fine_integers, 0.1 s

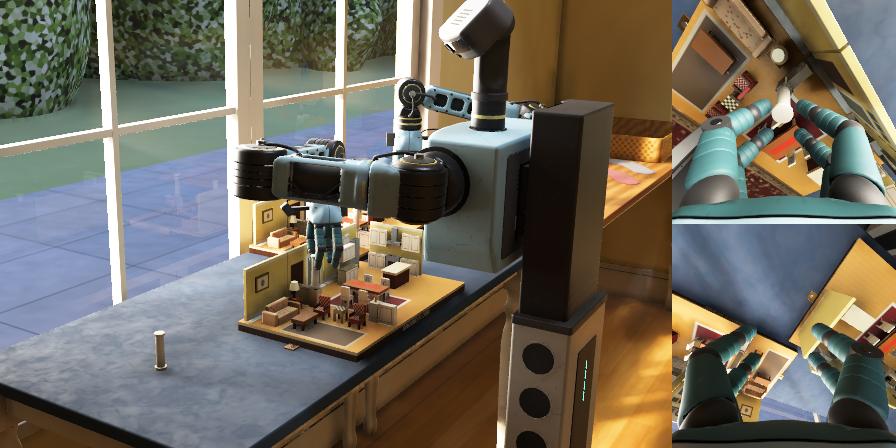R 401 -361 200, 0 0 -100, -50 86 0, 57, tips 19 -36 131, 19 37 131, -19 36 131, -19 -36 131. L 396 10 107, -2 2 -100, 74 -67 -3, 24, tips 19 20 131, 19 -20 131, -19 -20 131, -19 20 131. Base. Camera -562 1486 671, 51 -82 -27, -84 -54 1
40137,-36126,20013,-8170,30293,42,5662,1857,-3628,13121,1857,3654,13102,-1857,3629,13084,-1857,-3609,13094,39585,1041,10696,-28449,-12583,122,2396,1859,1983,13063,1857,-2033,13111,-1857,-1988,13096,-1857,1981,13096,0,0,0

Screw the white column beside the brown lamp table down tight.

40134,-36119,19999,-8169,30284,32,5690,1857,-3620,13114,1857,3619,13144,-1857,3666,13086,-1857,-3644,13096,40657,608,10647,-23068,-21032,299,2363,1858,2017,13068,1857,-2010,13103,-1857,-1929,13081,-1857,1924,13080,-1,-2,0
